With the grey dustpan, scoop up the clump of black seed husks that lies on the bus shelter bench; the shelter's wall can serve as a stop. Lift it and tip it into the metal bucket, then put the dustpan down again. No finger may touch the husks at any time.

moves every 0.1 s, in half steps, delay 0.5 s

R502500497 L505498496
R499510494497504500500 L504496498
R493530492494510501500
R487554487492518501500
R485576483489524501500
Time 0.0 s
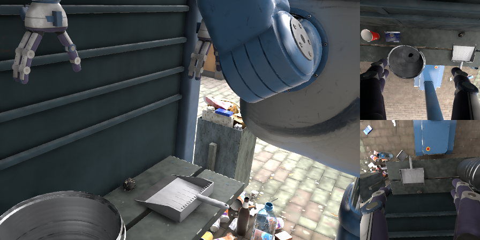C521 R525556493501600499444500417126t500425646i512574647m488574647e574442452 L430550437500600500555500583126t500575645i512426647m488426647e495458392

R486592479486530502500
R489598479484534501500
R490602480484536501500
R492600481484536501500
R492598484486534502500
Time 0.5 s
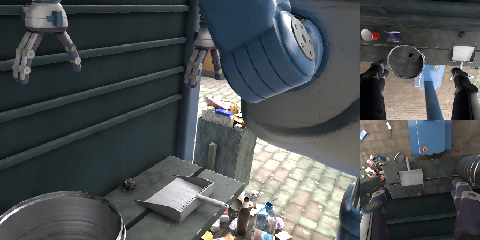C521 R522567491501600493435495424126t500425646i512574647m488574647e566445458 L430550437500600500555500583126t500575645i512426647m488426647e495458392

R495598486487534500500
R499596492486536499500
R502596494486536499500
R506594499487536497500
R508596503488536499500
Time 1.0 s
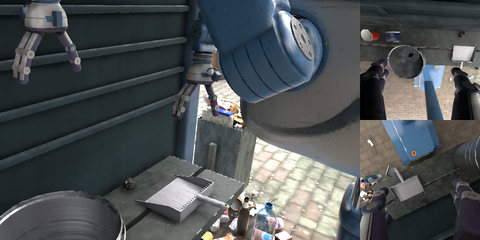C521 R519593487497598480415487449126t500425646i512574647m488574647e549460476 L430550437500600500555500583126t500575645i512426647m488426647e495458392

R512594507490536497500 L504498498
R518592509490536497500
R526592512492538497500
R529588518495538496500
R534586521496536495500
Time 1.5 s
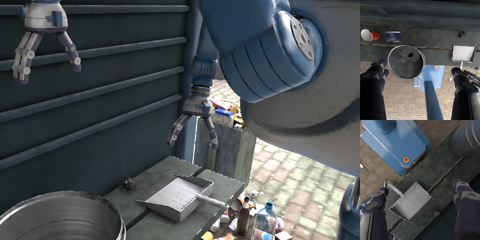C521 R519620487491595469403485483126t500425646i512574647m488574647e541482496 L430550437500600500555500583126t500575645i512426647m488426647e495458392

R540584523499536494500
R548580527502538491500
R554572529506536489500
R555562530509534485500
R557552531511530483500
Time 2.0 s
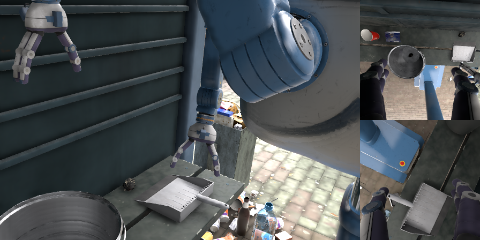C521 R525643493485593467402490517126t500425646i512574647m488574647e543505510 L430550437500600500555500583126t500575645i512426647m488426647e495458392

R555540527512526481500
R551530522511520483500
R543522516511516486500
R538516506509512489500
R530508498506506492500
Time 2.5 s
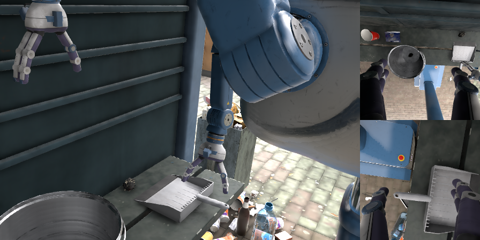C521 R538661503488596476411501545126t500425646i512574647m488574647e549522516 L430550437500600500555500583126t500575645i512426647m488426647e495458392

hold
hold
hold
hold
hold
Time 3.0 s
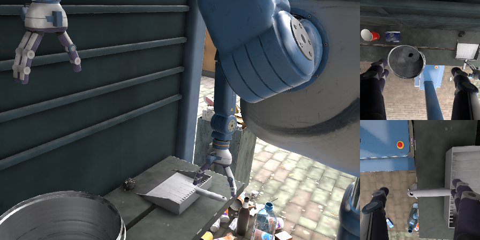C521 R545666510497598482417508555126t500425646i512574647m488574647e551526518 L430550437500600500555500583126t500575645i512426647m488426647e495458392

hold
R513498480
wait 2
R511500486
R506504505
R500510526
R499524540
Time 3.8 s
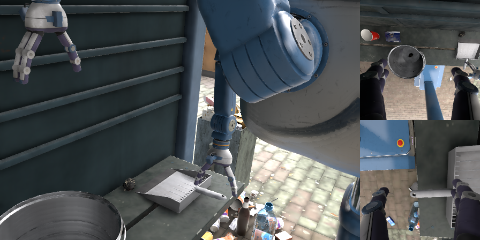C521 R545665509498598482416508554126t500425646i512574647m488574647e551526518 L430550437500600500555500583126t500575645i512426647m488426647e495458392

R500538543
R501546528503500502500
R501548508
R502544494
R503534490
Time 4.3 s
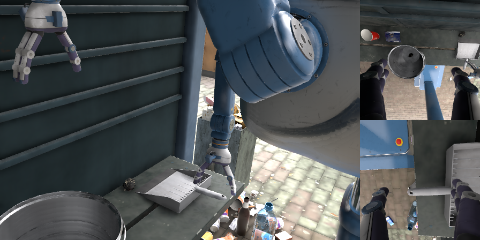C521 R544667515497598482416507554126t500425646i512574647m488574647e552529518 L430550437500600500555500583126t500575645i512426647m488426647e495458392

R503518490
hold
hold
hold
hold
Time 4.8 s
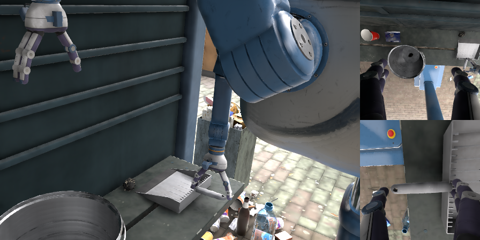C521 R543678520497599483416507554126t500425646i512574647m488574647e551541515 L430550437500600500555500583126t500575645i512426647m488426647e495458392

hold
R505498496
hold
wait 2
Rt500505500i500495500m500495500
hold
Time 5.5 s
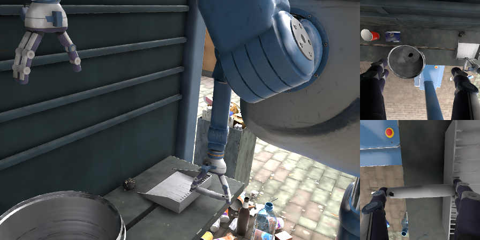C521 R543680520497599484416506555126t500425645i512574647m488574646e551542514 L430550437500600500555500583126t500575645i512426647m488426647e495458392

Rt500499500i500495500m500499500
Rt500508503i500495502m500495502
Rt500519506i500487505m500487505
Rt500531506i500480505m500478505
Ri500479505m500479505
Ri500478504m500478504
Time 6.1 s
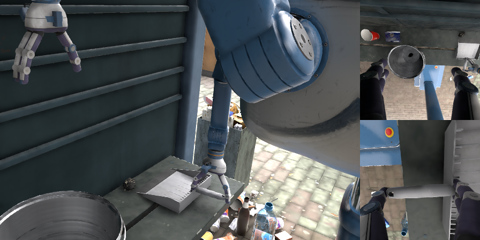C521 R543680520497599484416506555126t500426645i512570646m488572646e551542514 L430550437500600500555500583126t500575645i512426647m488426647e495458392

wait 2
R517486478498500499500
R526476462496500495500
R523470450495500494500
R512470441495500494500
R492478441496500495500
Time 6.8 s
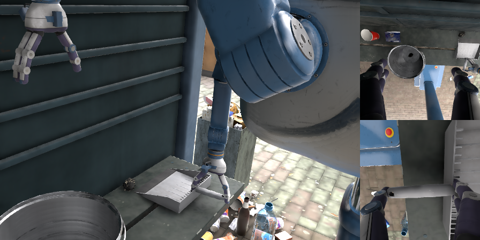C521 R543680520497599484416507555123t500430647i512570647m488570647e551542514 L430550437500600500555500583126t500575645i512426647m488426647e495458392

R475486453498500496500
R465496480
R462504506
R456506524499500504500
R453502532
